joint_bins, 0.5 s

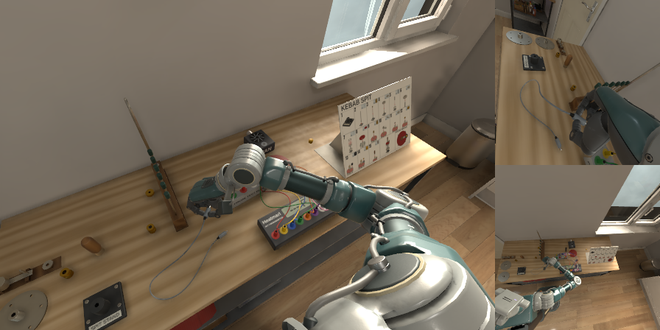R joints 22 49 -34 121 61 -67 2, 435 -100 185, -9 9 -99, 69 72 0, 1, tips 17 35 106, 19 56 108, 7 45 62, -10 43 56, -22 41 51. Torso joints 782. Base. Camera 120 -44 740, 57 -33 -76, -51 -86 0

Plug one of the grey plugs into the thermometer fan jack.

193 123 138 118 199 80 73 0 128 127 129 128 129 129 128 128 128 128 128 128 128 128 128 128 128 128 128
